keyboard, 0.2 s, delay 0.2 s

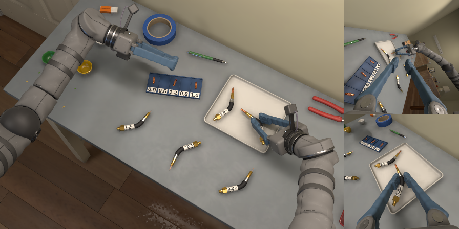R 224 1139 474, -41 65 63, 86 4 52, 12. L -31 1007 602, 91 24 -34, -6 -74 -67, 20. Camera 1177, -3 92 40, 100 3 0

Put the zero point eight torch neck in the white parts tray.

R> f2 x12 L> a3 k8 q2 j2
